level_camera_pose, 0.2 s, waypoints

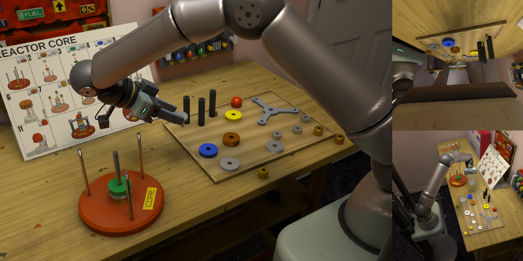R -48 493 764, 76 58 30, -38 0 93, 43. Base. Camera 1479, 1 58 82, 100 -1 0
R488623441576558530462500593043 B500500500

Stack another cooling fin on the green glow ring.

R483616433571557542449500586034
